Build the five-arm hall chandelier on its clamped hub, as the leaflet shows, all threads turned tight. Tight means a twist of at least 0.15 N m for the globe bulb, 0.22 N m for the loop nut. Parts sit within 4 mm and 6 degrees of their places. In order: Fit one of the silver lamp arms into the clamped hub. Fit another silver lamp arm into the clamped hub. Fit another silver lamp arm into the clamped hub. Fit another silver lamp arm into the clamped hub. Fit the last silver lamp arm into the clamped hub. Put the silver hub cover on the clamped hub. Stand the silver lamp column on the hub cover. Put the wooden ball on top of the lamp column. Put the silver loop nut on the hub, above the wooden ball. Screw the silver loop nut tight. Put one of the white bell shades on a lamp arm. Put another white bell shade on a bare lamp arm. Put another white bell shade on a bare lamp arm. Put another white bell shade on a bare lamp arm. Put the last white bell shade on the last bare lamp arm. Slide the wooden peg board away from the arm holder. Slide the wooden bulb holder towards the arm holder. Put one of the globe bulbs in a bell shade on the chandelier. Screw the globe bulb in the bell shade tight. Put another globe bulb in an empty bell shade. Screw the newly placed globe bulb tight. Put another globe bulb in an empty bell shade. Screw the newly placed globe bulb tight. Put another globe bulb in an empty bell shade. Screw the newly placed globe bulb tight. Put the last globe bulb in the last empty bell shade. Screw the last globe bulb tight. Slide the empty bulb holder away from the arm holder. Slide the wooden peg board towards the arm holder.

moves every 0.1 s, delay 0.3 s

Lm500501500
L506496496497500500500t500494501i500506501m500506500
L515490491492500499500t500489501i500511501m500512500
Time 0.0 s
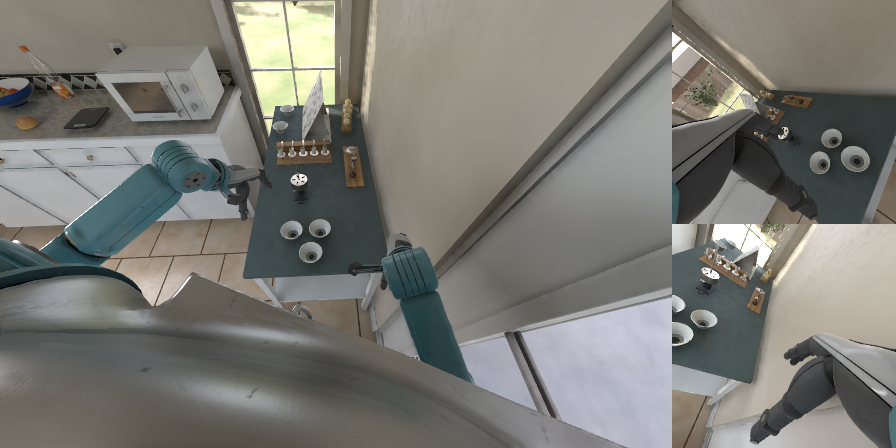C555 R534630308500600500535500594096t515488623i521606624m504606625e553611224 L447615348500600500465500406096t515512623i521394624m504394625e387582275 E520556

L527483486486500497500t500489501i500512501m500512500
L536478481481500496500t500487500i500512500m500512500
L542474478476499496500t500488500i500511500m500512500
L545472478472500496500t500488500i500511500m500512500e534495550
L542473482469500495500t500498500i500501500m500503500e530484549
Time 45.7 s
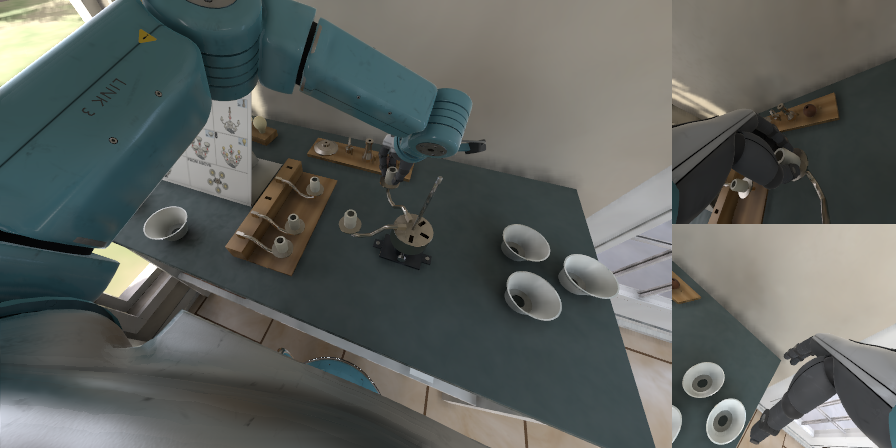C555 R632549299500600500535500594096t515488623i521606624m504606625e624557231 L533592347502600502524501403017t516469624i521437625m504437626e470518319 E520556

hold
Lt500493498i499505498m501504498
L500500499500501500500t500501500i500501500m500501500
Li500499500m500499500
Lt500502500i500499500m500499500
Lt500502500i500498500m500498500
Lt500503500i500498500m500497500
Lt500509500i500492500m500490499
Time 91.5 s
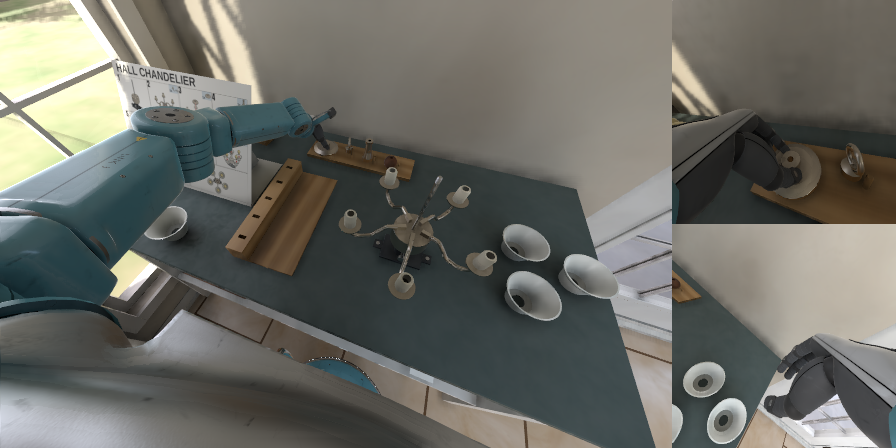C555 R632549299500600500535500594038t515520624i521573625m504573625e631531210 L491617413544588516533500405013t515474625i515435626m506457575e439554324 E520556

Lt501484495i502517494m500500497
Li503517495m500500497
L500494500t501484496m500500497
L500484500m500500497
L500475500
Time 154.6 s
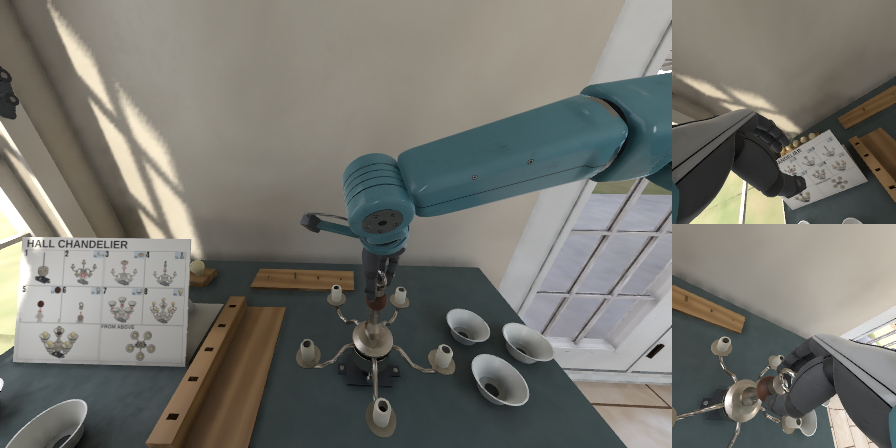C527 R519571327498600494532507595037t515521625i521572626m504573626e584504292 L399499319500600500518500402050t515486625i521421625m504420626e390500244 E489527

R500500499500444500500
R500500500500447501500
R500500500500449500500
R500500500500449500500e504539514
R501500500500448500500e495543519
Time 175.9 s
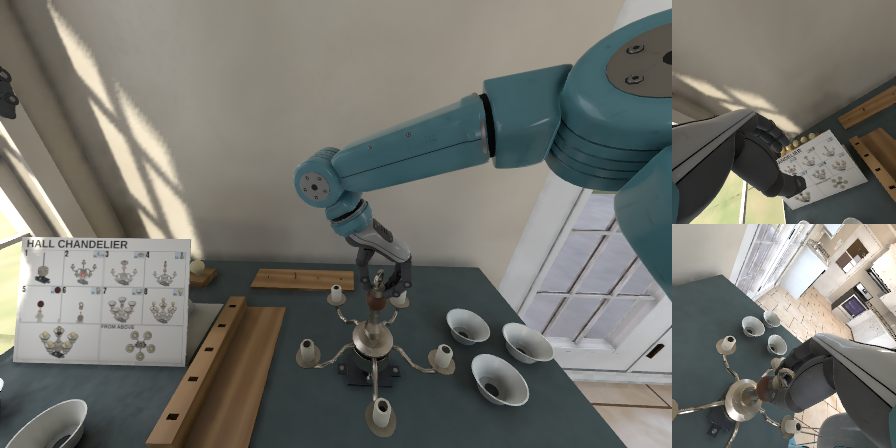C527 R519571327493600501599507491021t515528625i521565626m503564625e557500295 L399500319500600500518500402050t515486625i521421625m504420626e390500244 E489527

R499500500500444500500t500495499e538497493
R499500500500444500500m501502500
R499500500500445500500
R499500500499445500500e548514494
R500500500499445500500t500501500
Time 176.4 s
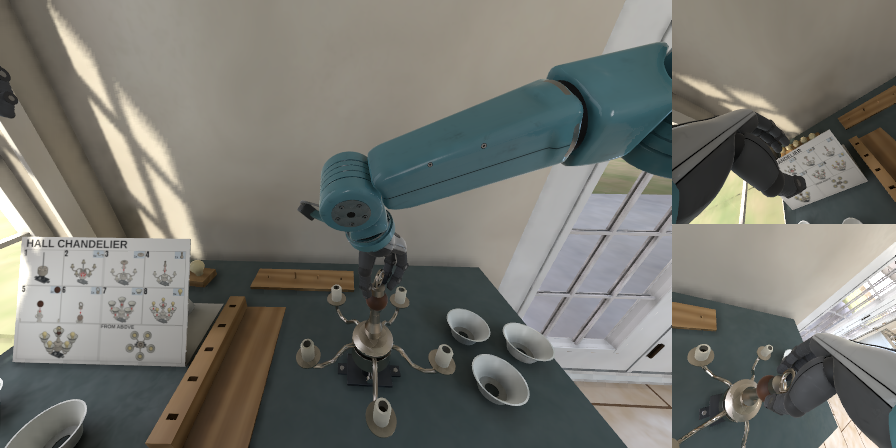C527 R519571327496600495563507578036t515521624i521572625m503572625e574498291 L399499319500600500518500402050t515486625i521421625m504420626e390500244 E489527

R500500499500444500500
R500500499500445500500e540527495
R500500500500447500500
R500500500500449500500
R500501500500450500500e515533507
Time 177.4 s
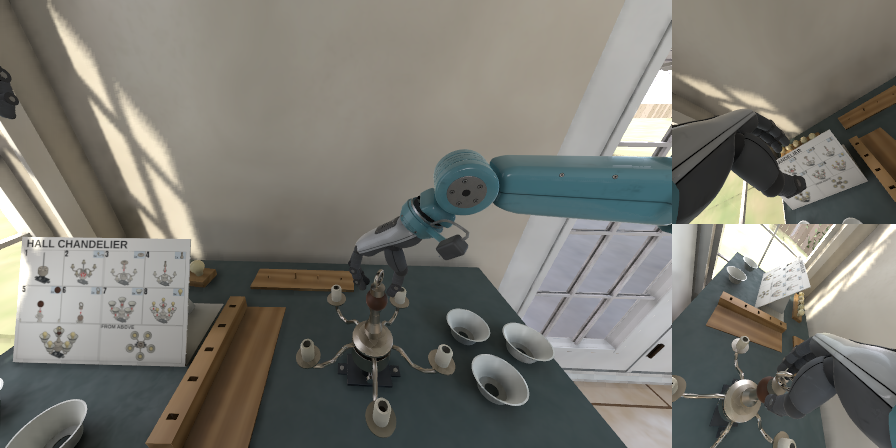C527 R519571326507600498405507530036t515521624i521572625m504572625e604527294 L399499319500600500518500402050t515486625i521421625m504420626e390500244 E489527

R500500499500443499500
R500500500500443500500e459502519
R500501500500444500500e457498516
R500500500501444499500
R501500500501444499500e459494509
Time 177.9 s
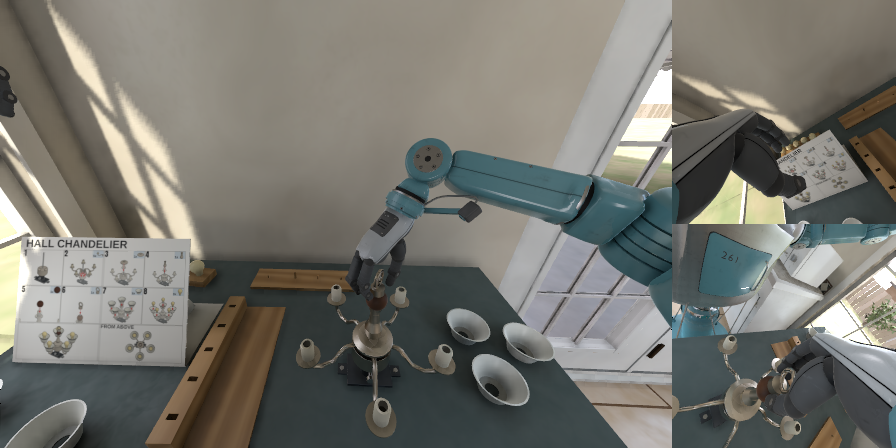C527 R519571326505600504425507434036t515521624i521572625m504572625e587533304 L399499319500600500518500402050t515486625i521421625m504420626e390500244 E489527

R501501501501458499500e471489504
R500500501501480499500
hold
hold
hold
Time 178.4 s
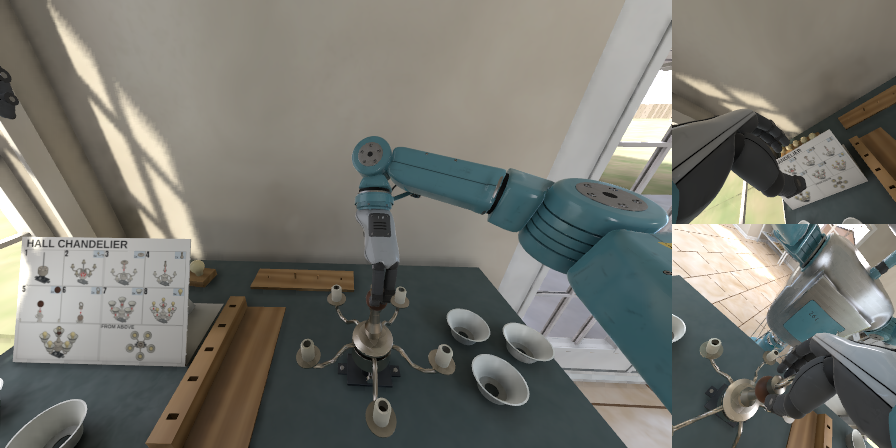C527 R519571326499600506502506400036t515521624i521572625m504572625e571530308 L399499319500600500518500402050t515486625i521421625m504420626e390500244 E489527

hold
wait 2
R501501501
hold
R500501500
hold
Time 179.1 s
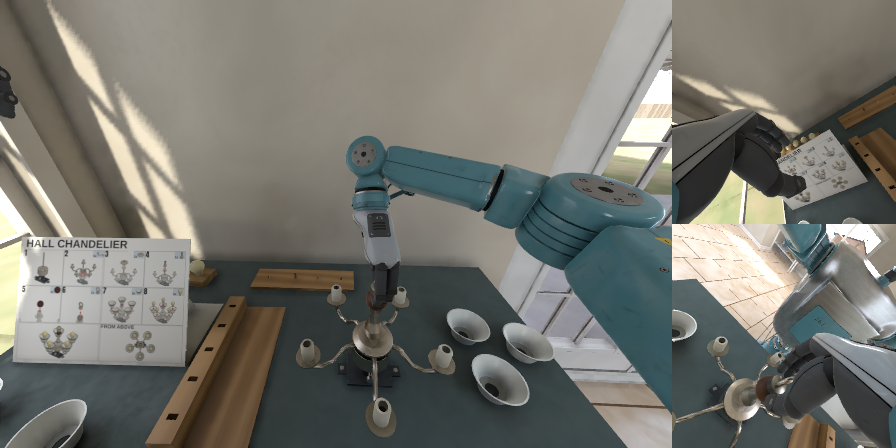C527 R519571327500600507504507400036t515521624i521572625m504572625e571530308 L399499319500600500518500402050t515486625i521421625m504420626e390500244 E489527

hold
Rt500499500
Rt500504500i500496500m500495500
R500500500500501500500
Ri500496500m500495500
Rt500503500i500496500m500495500
Rt500503500i500496500m500495500
Ri500496500m500495500
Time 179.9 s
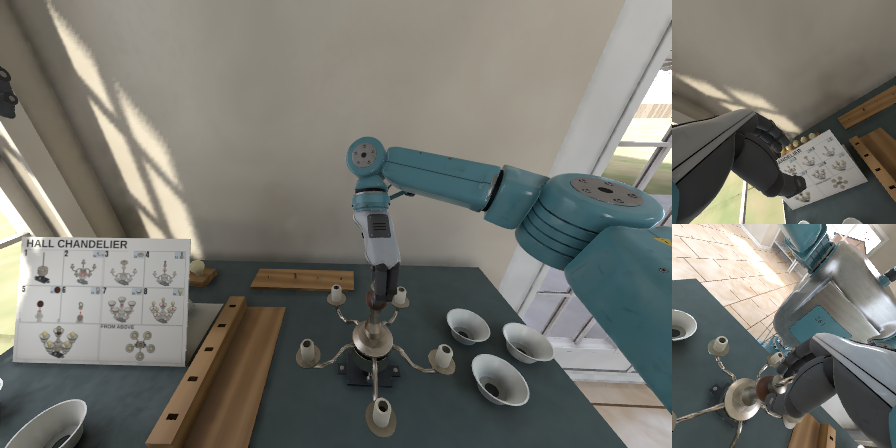C527 R519571326500600507503507400029t515524624i521569625m504568625e571530308 L399499319500600500518500402050t515486625i521421625m504420626e390500244 E489527

Rt500503500i500496500m500495500
R500500500500504500500t500503500i500496500m500500499
R500500500500522500500t500499500i501500500m500499499
R500501500500542500500t500506499i500497499m500497499e530499493
R500500500500553500500t501511497i499493498m500494499
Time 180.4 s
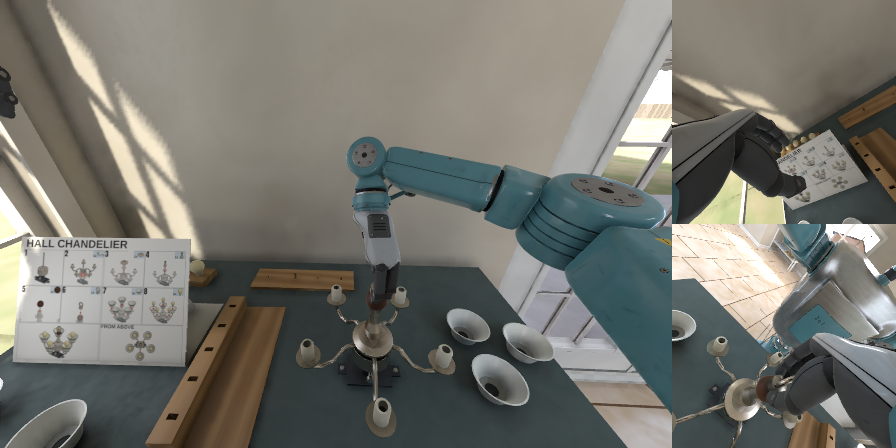C527 R519571326500600507502507400021t516527624i521564625m504563626e572530308 L399499319500600500518500402050t515486625i521421625m504420626e390500244 E489527

R499500500500555501500t501514496i499491497m500494498e543497485
R499500500500556501500t502514496i499491497
R500499500500556501500t503516496i500490497m500494498e541492479
R500499500500556501500
R500499500500556500500
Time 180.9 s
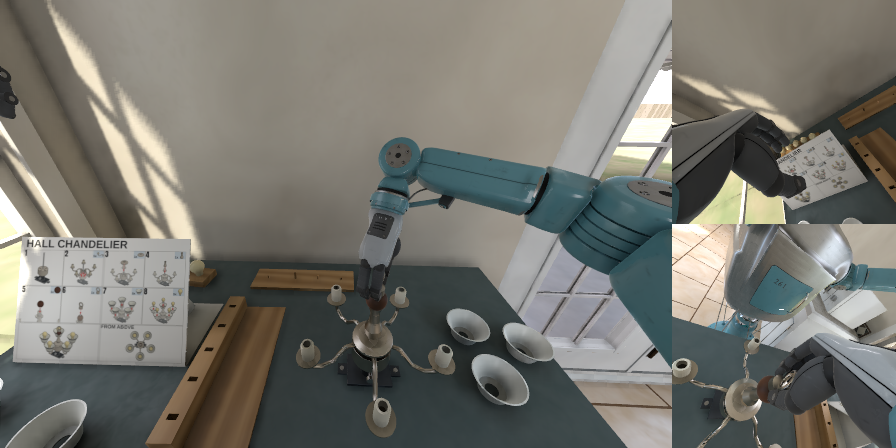C527 R519572326505600505430508429018t515529624i521563625m504561625e590529302 L399500319500600500518500402050t515486625i521421625m504420626e389500244 E489527

R500500500500555500500t503515495m500494497e521482479
R499500500500554501500e513473479
R500500500500552501500
R500499500500550500500
R500499500500549499500e486469493
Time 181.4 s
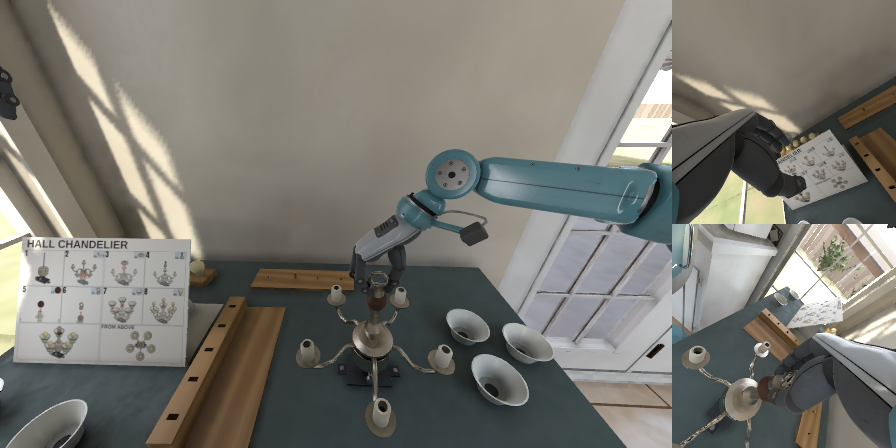C527 R519572326507600498403508522017t515530624i522563625m504561625e604521291 L399500319500600500518500402050t515486625i521421625m504420626e390500244 E489527

R500499500501550499500
R500499500501552499500
R500499500501554500500
R500499501500556499500
R501499501500556499500
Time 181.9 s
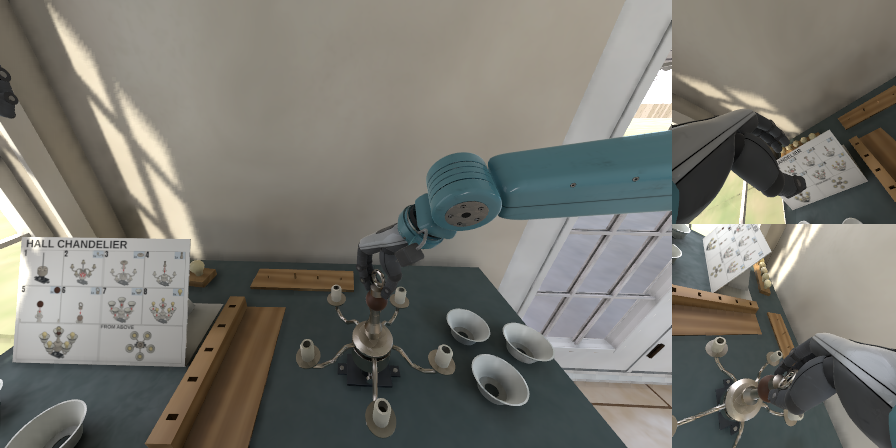C527 R519572326503600493458507590017t514530624i522563625m504561625e596506288 L399499319500600500518500402050t515486625i521421625m504420626e390500244 E489527

R501499500500556499500e449484506
R501499500500557499500
R501499500500557499500
R501499500500556499500e459500505
R501499500500556499500
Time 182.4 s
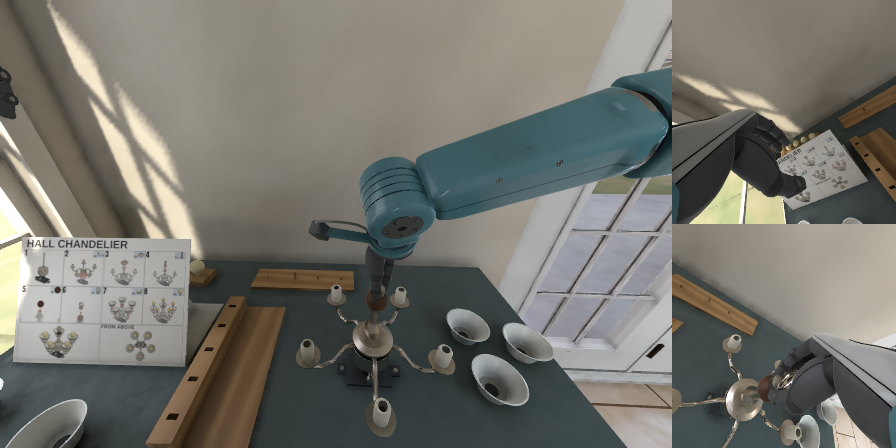C527 R519572327495600494562508578017t515530624i522563625m504561625e573498292 L399499319500600500518500402050t515486625i521421625m504420626e390500244 E489527

R501499500500556499500
R501499500500545500500
R500499500500524500500
hold
hold
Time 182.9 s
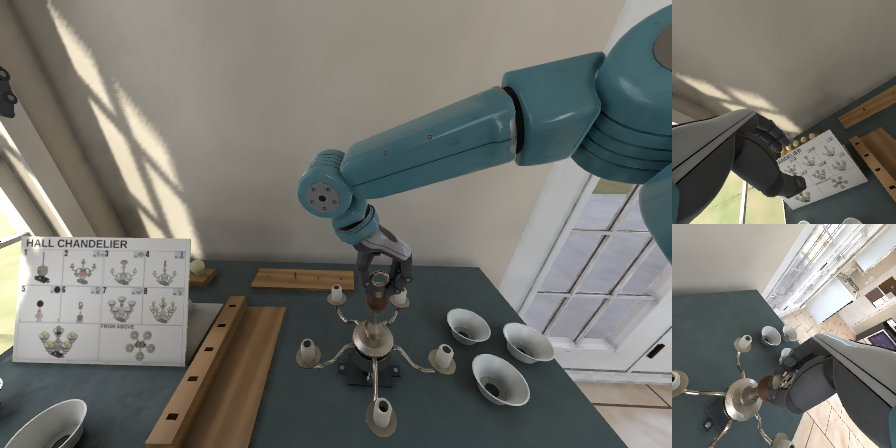C527 R519572326493600500600507499017t515530624i522563625m504561624e557500295 L399499319500600500518500402050t515486625i521421625m504420626e390500244 E489527

hold
hold
hold
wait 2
R501498501
hold
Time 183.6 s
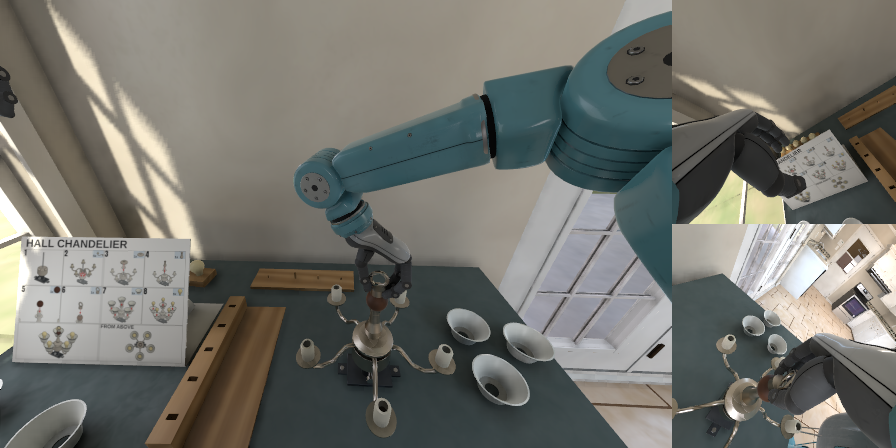C527 R519572327493600501599507486017t515529624i522563625m504561625e556501296 L399499319500600500518500402050t515486625i521421625m504420626e390500244 E489527

hold
Rt502509498i499495498m501497499
R500498500500501500500t500501500i500499500m500499500
Rt500499500i500501500m500501500
R500499501500497500500t500499500i500502500m500502500
R500499501500479500500t500498500i500502500m500502500e506493495
R500500500500460500500t500498500i500503500m500503500
R500500500500450500500t501493500i500507500m500509500
R500500500500448500500m500510500e529493493
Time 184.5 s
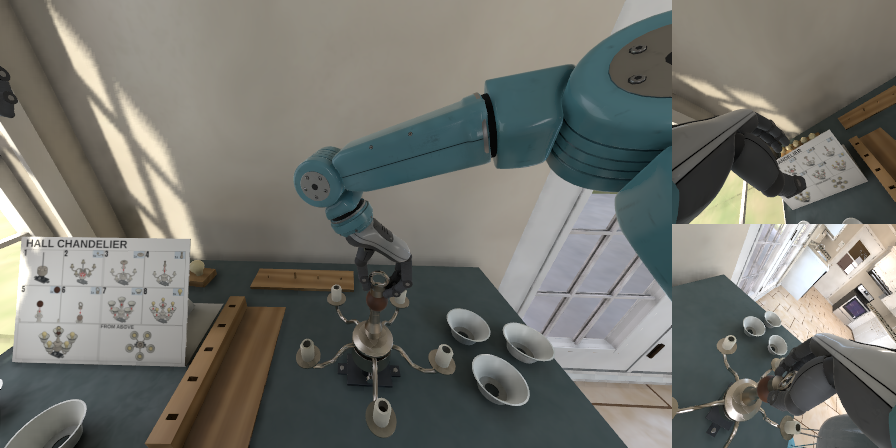C527 R519571327493600500600507498022t514527624i522565625m504563625e557500295 L399499319500600500518500402050t515486625i521421625m504420626e390500244 E489527

R499500500500448500500t501496500i499505500m500507500
R499500500500448500500
R500500500500449500500e542506495
R500500500500449500500
R499500499500449500500e545515494
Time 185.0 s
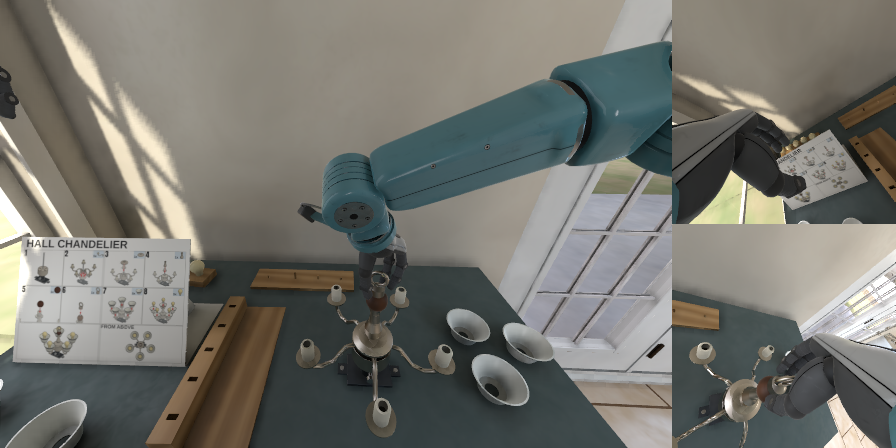C527 R519571327496600495561507579036t515521624i521572625m504573625e572498292 L399499319500600500518500402050t515486625i521421625m504420626e390500244 E489527

R499501499499449500500
R499500500499449500500e540524495
R500500500500449500500
R501500500500449500500
R501500500500452500500e521523499
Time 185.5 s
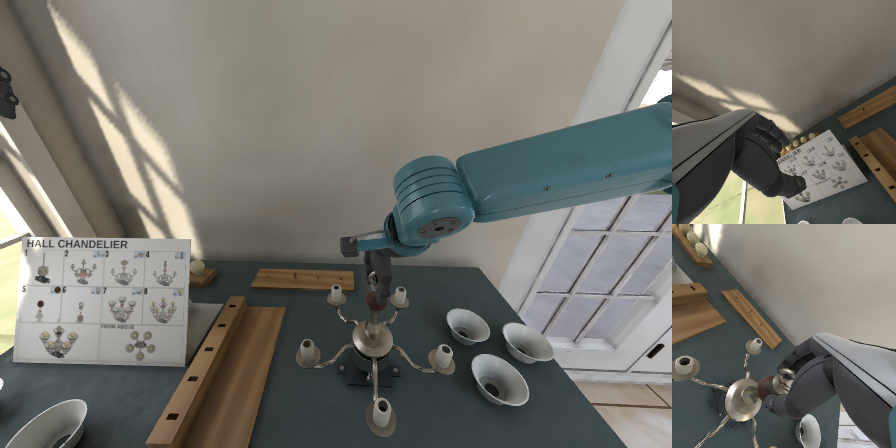C527 R519571327502600493473507596036t515521624i521572625m504573625e595507289 L399499319500600500518500402050t515486625i521421625m504420626e390500244 E489527

R500500500500469501500
R499500500501487501500
hold
R500500500500500499500
hold
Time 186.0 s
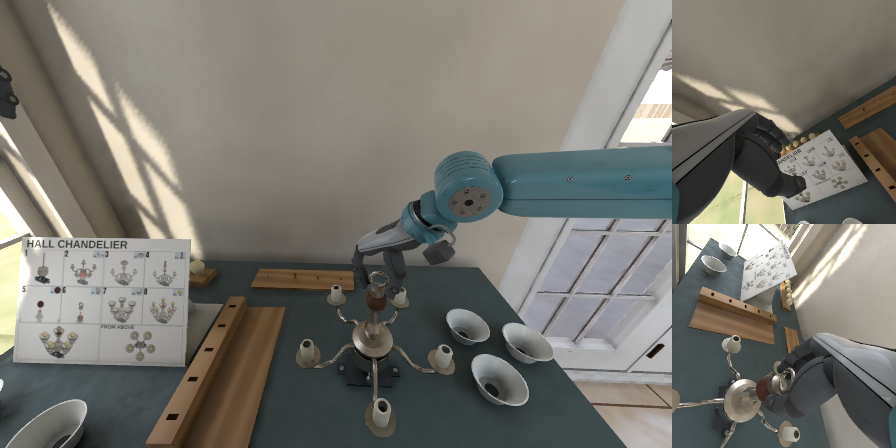C527 R519572327505600496420506560036t515521624i521572625m504573625e604516289 L399500319500600500518500402050t515486625i521421625m504420626e389500244 E489527

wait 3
R501501500
R500501499
R500501499
hold
hold
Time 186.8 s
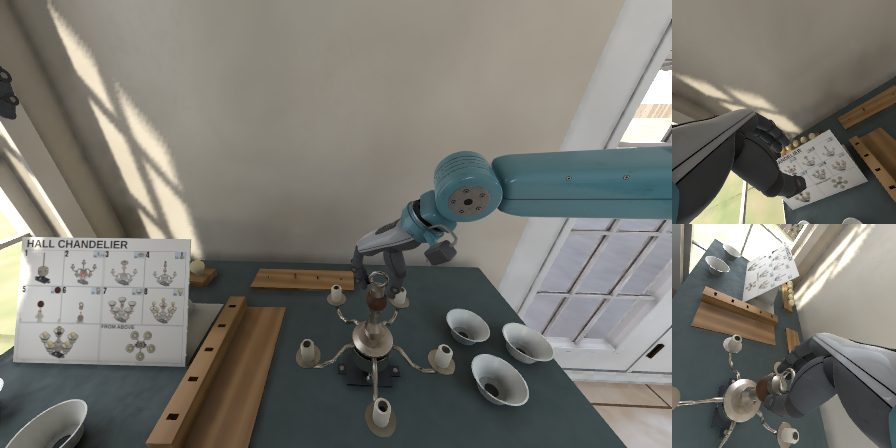C527 R519572327506600496420507560036t515521624i521572625m504573625e604516289 L399500319500600500518500402050t515486625i521421625m504420626e390500244 E489527

R500501500t500505500i500496500m501495500
R500501500499501500500
Ri500496500
Rt500504500i500496500m500495500
Ri500496500m500495500
Rt500503500i500496500
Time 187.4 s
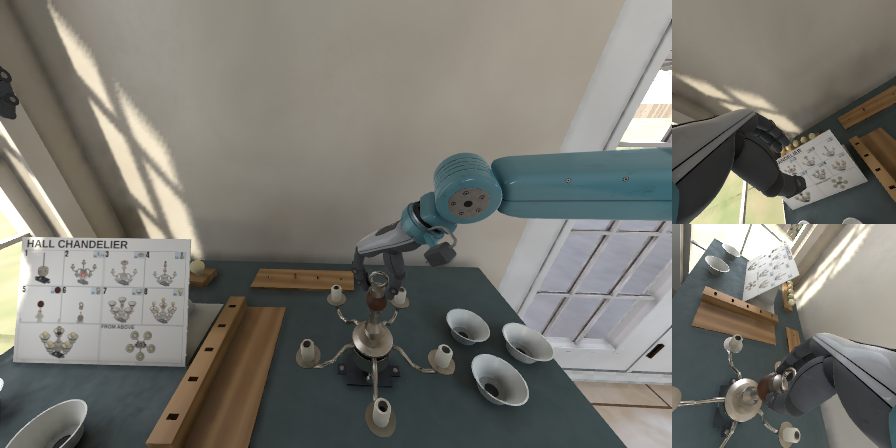C527 R519572326506600495421507560028t515525624i521568625m504568625e604516289 L399500319500600500518500402050t515486625i521421625m504420626e390500244 E489527

Rt500503500i500495500m500495500
R500500500500503500500t500503500i500501500m499500500
R500500500500520500500t500502500i500498500m500499500
R500500500500538500500t501509498i500494498m500498499
R500500500500549500500t501515496i499488497m500495498e477472499
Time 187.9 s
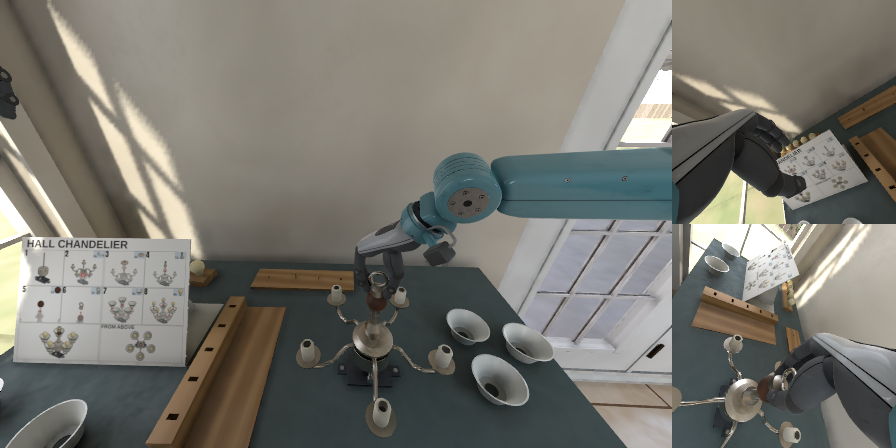C527 R519572326506600495422507562021t515528624i521564626m504563626e603516289 L399500319500600500518500402050t515486625i521421625m504420626e390500244 E489527

R500500501500554500500t502517495i499488496m500494498
R501500501500558500500t502517495i499488496m500492497
R502500501500560500500t502514496i500490497e450475506
R502499501500561500500t502515495i500489496
R502499500500561499500t502517495e447486505
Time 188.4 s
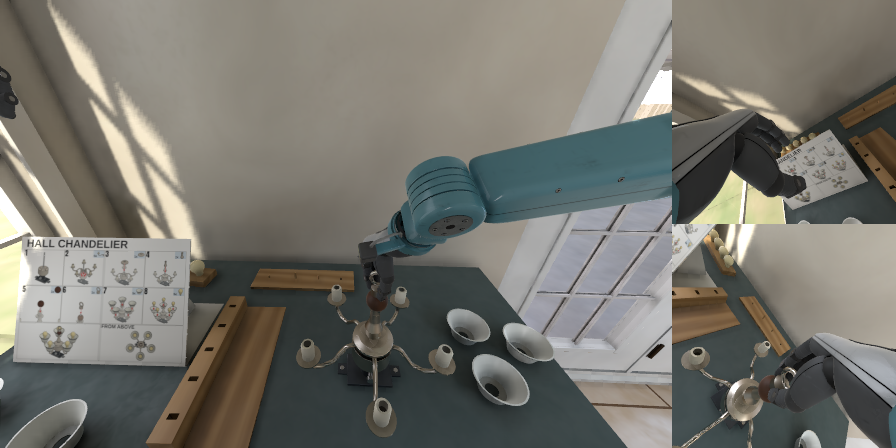C527 R519572326500600492495508600017t515531624i521563625m504563625e590504290 L399499319500600500518500402050t515486625i521421625m504420626e390500244 E489527

R502500500500561499500
R502499499500560499500t501514496i498492498m501494498
R502499499501560500500t501516495i498491497e464504506
R502500499501560500500t501517494i498490497m501493498
R501500498500547500500
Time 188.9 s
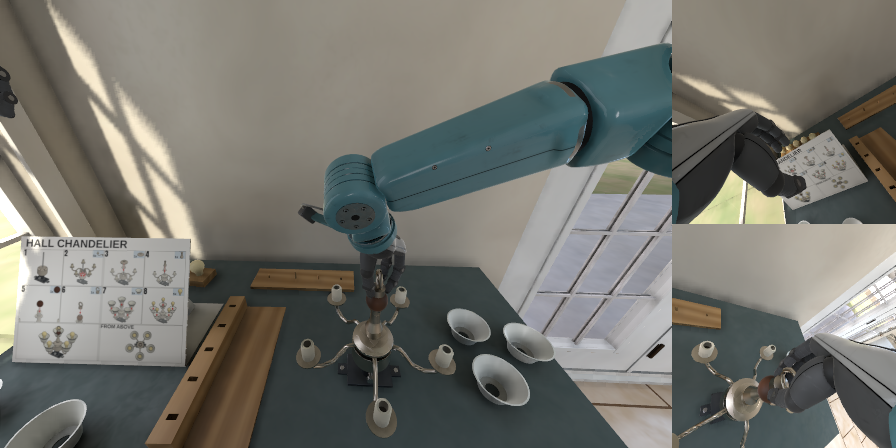C527 R519572327493600497592507539017t516530624i522562625m504563625e565498293 L399499319500600500518500402050t515486625i521421625m504420626e390500244 E489527

R500500498499524500500t503517494
hold
R500499498
hold
hold
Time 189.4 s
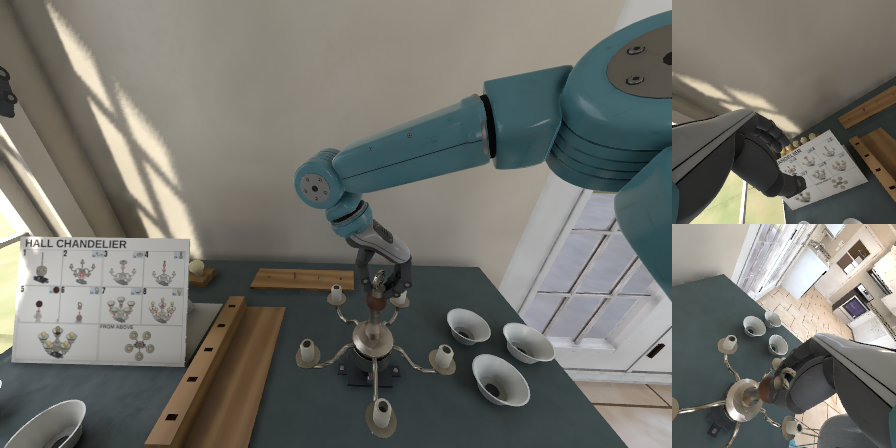C527 R519572327494600501599507486017t514530624i521561625m505563626e556501295 L399499319500600500518500402050t515486625i521421625m504420626e390500244 E489527

R500500498500500501500t502509498i500495499m500496499
Rt500501500i500500501m500500501
Rt500499500i500501500m500501500
R500500499500496501500t500499500i500502500m500502500
R500500500500478501500t500499499i500502499m500503499e507494496
R499500501500457501500t500498499i500502499
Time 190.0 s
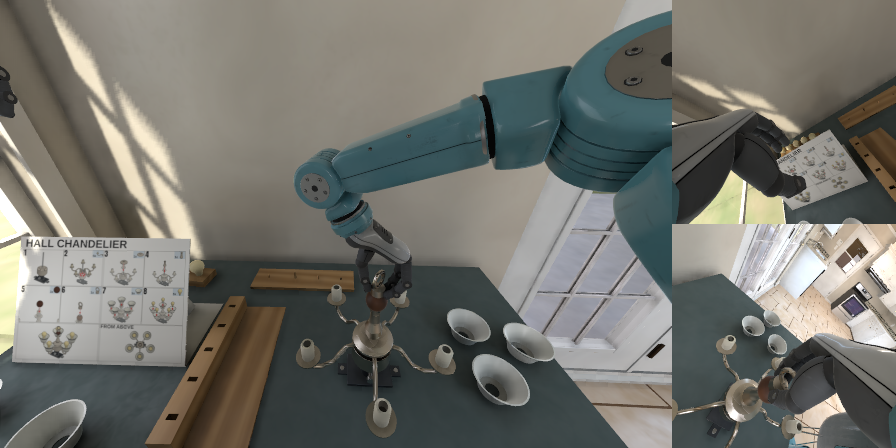C527 R519572327494600501599507486021t514528624i521563626m505564626e556501296 L399499319500600500518500402050t515486625i521421625m504420626e390500244 E489527

R499499500500447500500t500492500i500508500m500508500
R500499500500446500500m500507500e530493493
R499500501500446500500t501496501
R499500500500446501500
R499500500500447501500e544507494
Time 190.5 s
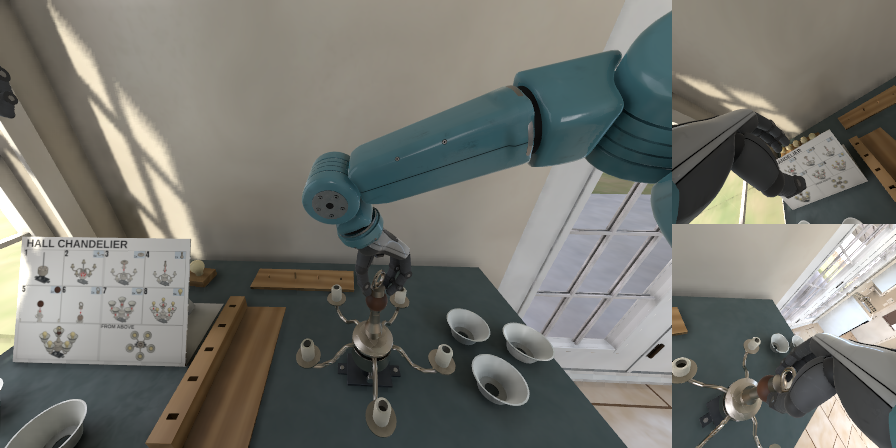C527 R519572327495600496579507561035t514521624i522571625m505572626e565498293 L399499319500600500518500402050t515486625i521421625m504420626e390500244 E489527

R499499500500447500500
R499499499500447500500e546516493
R500500499500447500500
R500500499500447500500
R500500500500447500500e534527496
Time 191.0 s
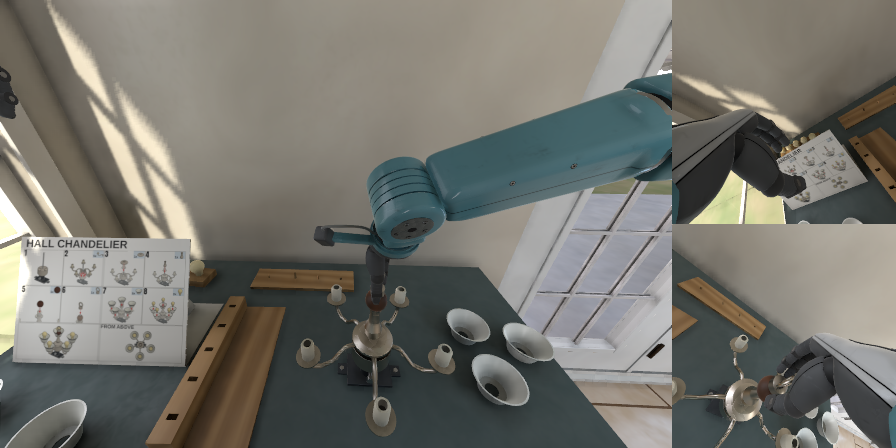C527 R519572326500600493503507600036t515521625i522572625m505573626e588502290 L399499319500600500518500402050t515486625i521421625m504420626e390500244 E489527

R500500500500448500500
R500500500500451500500e518530504
R501500500500467500500
R501501501500486500500
R500500500
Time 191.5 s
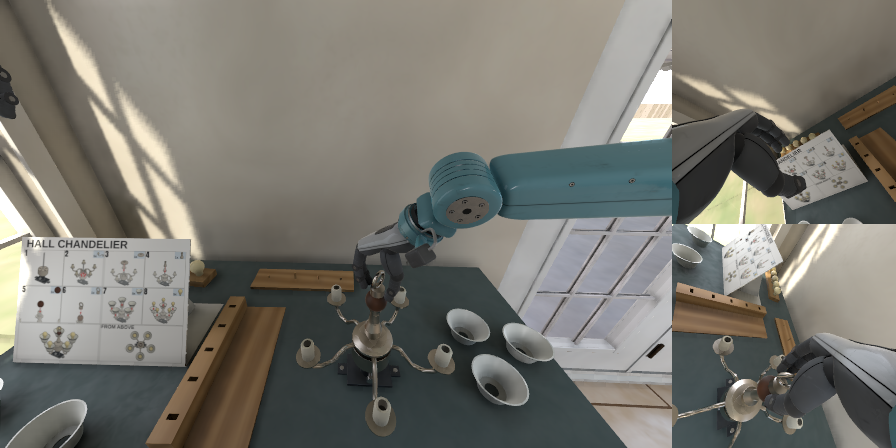C527 R519572326506600496418507556036t515521625i522572625m505573626e603517289 L399499319500600500518500402050t515486625i521421625m504420626e390500244 E489527

hold
R500500500500500500500
hold
hold
Rt500504500i500498500m500498500
R501501500500501500500t500507500i500495500m500494500
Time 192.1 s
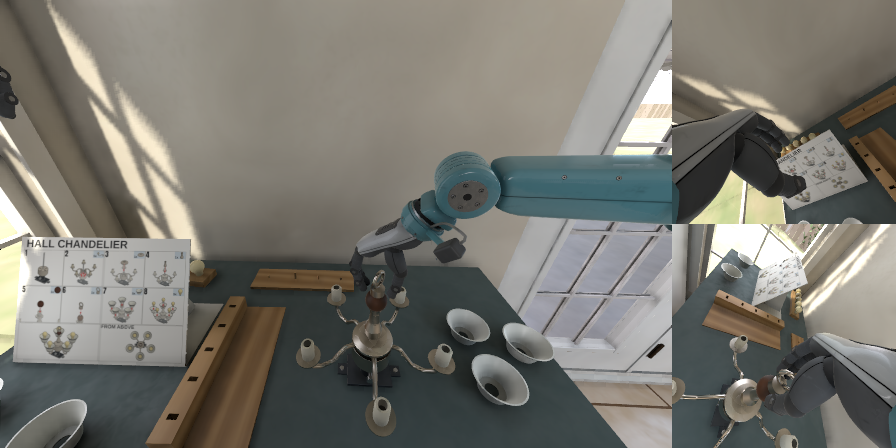C527 R519572326506600496414507551036t515521625i522572625m505573626e604519290 L399499319500600500518500402050t515486625i521421625m504420626e390500244 E489527

hold
R500500500t500506500i500495500m500494500
Rt500505500i500495500m500494500
Rt500502500i500495500m500494500
Rt500499500i500494500m500494500
Rt500502499i500499499m500499499
Rt501512497i499494498m500497498
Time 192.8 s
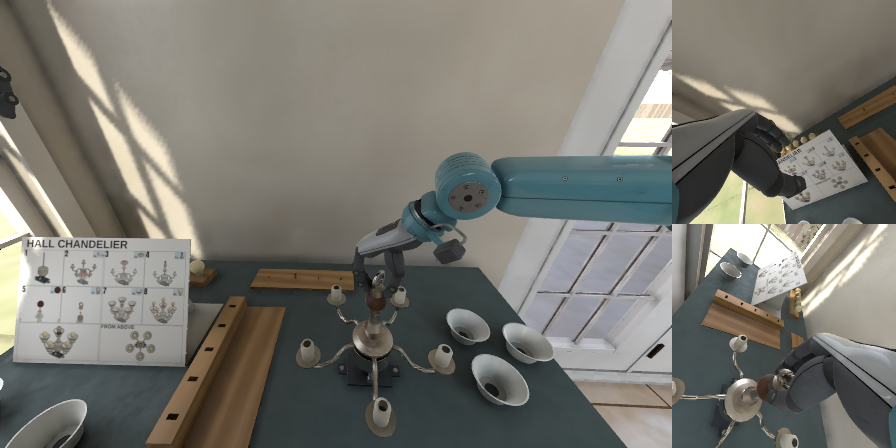C527 R519572326506600496415507552021t515528625i522565626m505564626e604519290 L399499319500600500518500402050t515486625i521421625m504420626e390500244 E489527

R501500499500503500500t502523493i499489496m500495497
R500500500500519500500t503529489i499483494m500492496
R500500500500536500500t503527490m500491496
R500500501500545500500m500490496
R500500501500548500500t507525491
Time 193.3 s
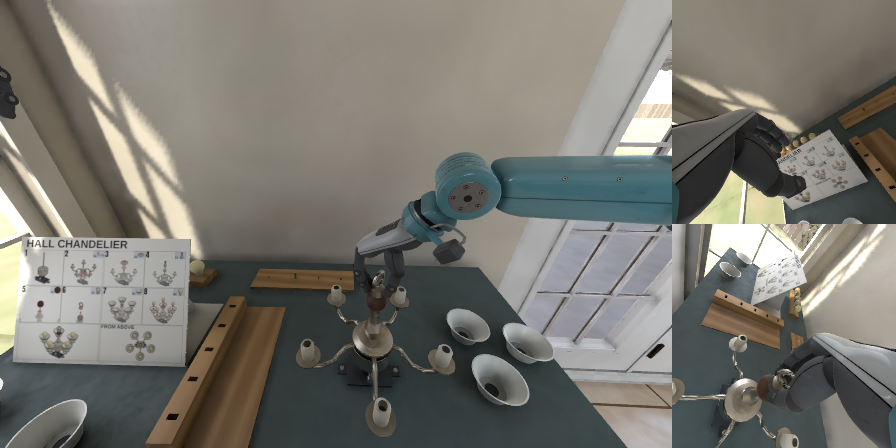C527 R519572326506600496417507556018t514530624i521563625m504563625e604518289 L399499319500600500518500402050t515486625i521421625m504420626e389500244 E489527

R500500501500549500500
R501500501500549500500e464476506
R501500501500549500500t509526490
R501499501500548500500e459482506
R502500501500542500500
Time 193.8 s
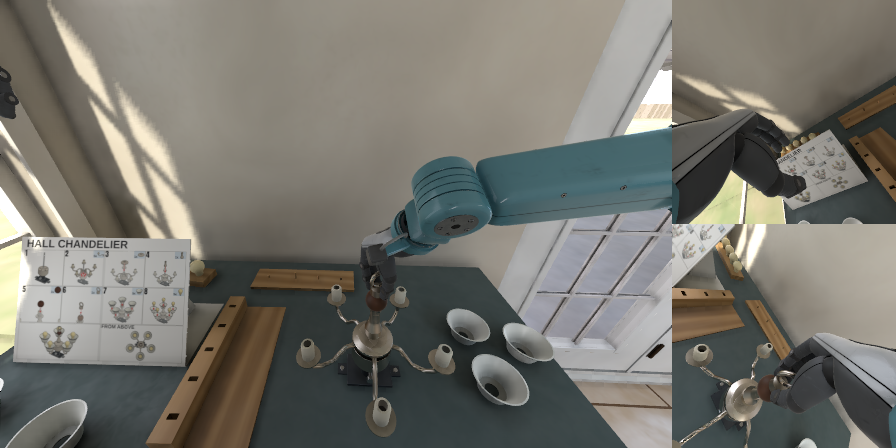C527 R519572326501600493484507598017t511531624i523562625m504563625e592507291 L399499319500600500518500402050t515486625i521421625m504420626e390500244 E489527

R502500501500536500500
R503499500499533500500e474493502
R503499500499532500500t509526490i497487495
R503499500499531500500
R503499499500531500500
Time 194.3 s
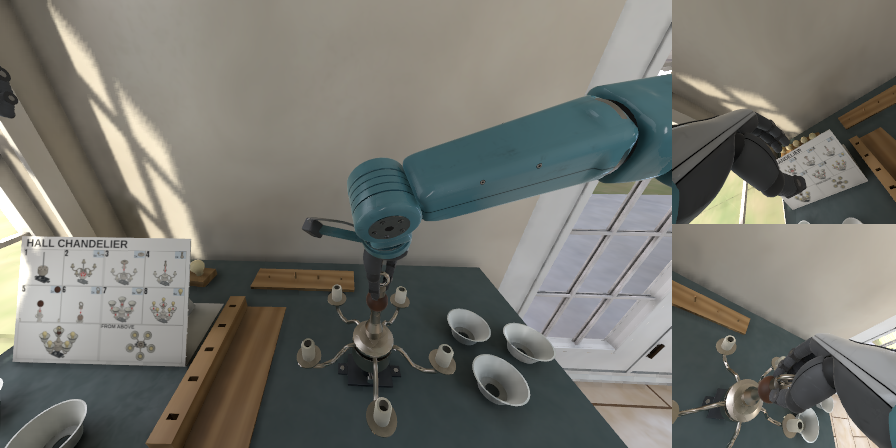C527 R519572327496600495556507583015t512531624i523560625m504563625e574501294 L399499319500600500518500402050t515486625i521421625m504420626e390500244 E489527

R503499498500532500500
R503499498499530500500
R502500498499520500500
Rt511526490m501490496
hold
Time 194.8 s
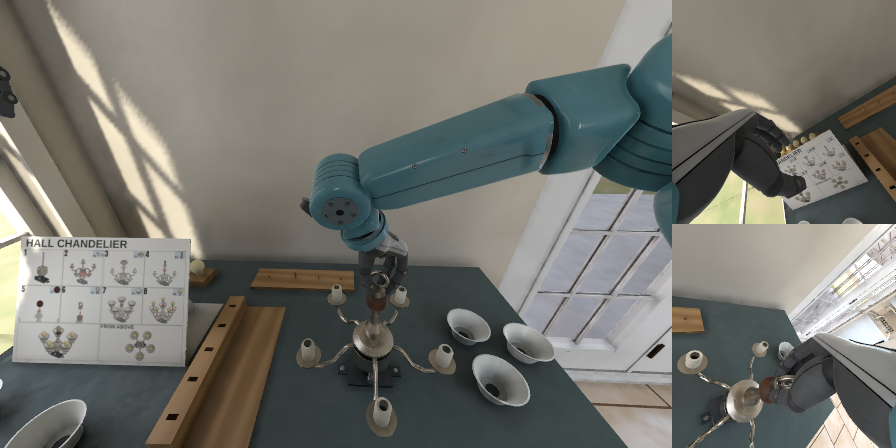C527 R519572327494600498593506536016t512531624i522560625m504563625e564501295 L399499319500600500518500402050t515486625i521421625m504420626e390500243 E489527

hold
Rt513526490
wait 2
R503499498499512501500e496499500
R503499498499524501500
R503500498499529501500
R502500496498528501500t503525490i499487495m500487495
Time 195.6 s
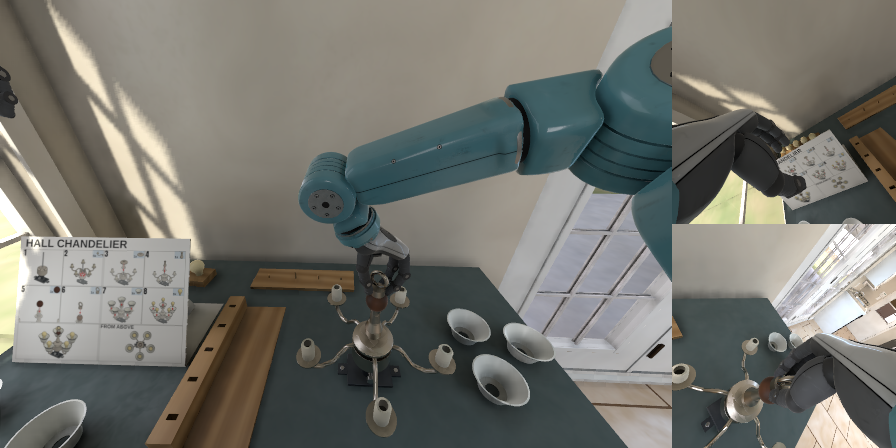C527 R519572327494600499596506528016t513531624i522560625m504563625e561501296 L399499319500600500518500402050t515486625i521421625m504420626e390500243 E489527

R501499494499518501500t496518494m500486495
R500498494499507501500t494514495m501486494
R500498493t492515494m501490496
hold
hold
